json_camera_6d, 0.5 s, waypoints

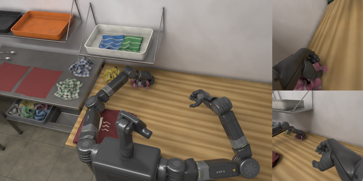R 301 62 1259, -47 42 77, 17 -82 55, 32, tips 15 23 124, 21 70 125, 4 70 125, -13 70 122, -28 73 109. L 87 -43 1649, 15 57 81, -88 45 -16, 32, tips 15 -24 125, 21 -71 125, 4 -71 125, -13 -70 122, -27 -72 110. Base. Camera 1293, -10 -62 -78
{"right": {"position": [0.301, 0.062, 1.259], "rotation": [-0.865, -0.391, -0.315, 0.169, -0.818, 0.550], "gripper": 0.032, "thumb": [0.015, 0.023, 0.124], "index": [0.021, 0.070, 0.125], "middle": [0.004, 0.070, 0.125], "ring": [-0.013, 0.070, 0.122], "little": [-0.028, 0.073, 0.109]}, "left": {"position": [0.087, -0.043, 1.649], "rotation": [0.453, 0.689, -0.566, -0.879, 0.450, -0.156], "gripper": 0.032, "thumb": [0.015, -0.024, 0.125], "index": [0.021, -0.071, 0.125], "middle": [0.004, -0.071, 0.125], "ring": [-0.013, -0.070, 0.122], "little": [-0.027, -0.072, 0.110]}, "base": [0.000, 0.000, 0.000]}

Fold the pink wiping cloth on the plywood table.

{"right": {"position": [0.301, 0.062, 1.259], "rotation": [-0.869, -0.383, -0.313, 0.167, -0.822, 0.544], "gripper": 0.031, "thumb": [0.015, 0.024, 0.124], "index": [0.021, 0.070, 0.125], "middle": [0.004, 0.071, 0.125], "ring": [-0.013, 0.071, 0.122], "little": [-0.028, 0.073, 0.109]}, "left": {"position": [0.087, -0.043, 1.649], "rotation": [0.455, 0.688, -0.565, -0.877, 0.455, -0.153], "gripper": 0.022, "thumb": [0.015, -0.027, 0.124], "index": [0.021, -0.066, 0.125], "middle": [0.004, -0.065, 0.125], "ring": [-0.013, -0.066, 0.122], "little": [-0.027, -0.067, 0.110]}, "base": [0.000, 0.000, 0.000]}
